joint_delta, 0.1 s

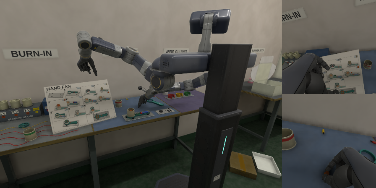R joints -2 62 -86 73 21 -67 109, 541 146 15, 11 41 -91, 97 -25 0, 1, tips 16 35 124, 16 56 125, 7 44 65, -10 42 58, -21 41 53. L joints 20 112 75 80 -65 -115 -58, 395 523 358, 15 -34 -93, -91 -40 0, 37, tips 15 -11 124, 15 -82 126, 7 -44 74, -10 -40 66, -21 -39 60. Torso joints 536. Base. Camera -554 615 533, 86 -39 -32, -40 -91 1

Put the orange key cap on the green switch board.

R501502502504502495498499t500509497i501491497m500500499r500500499l500500499 L500500500500500500501501t500500500i500500500m500500500r500500500l500500500 B500500500
